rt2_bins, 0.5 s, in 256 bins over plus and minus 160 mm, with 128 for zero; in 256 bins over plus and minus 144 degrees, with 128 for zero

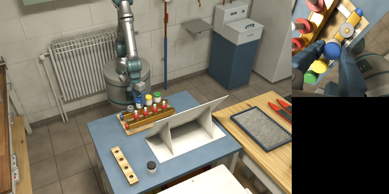R 377 -66 969, 0 -1 -100, -91 -40 0, 43. Base. Camera 1544 -451 1973, -73 28 -63, 39 92 -5

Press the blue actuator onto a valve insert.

0 127 128 129 128 128 128 105 128 128 128
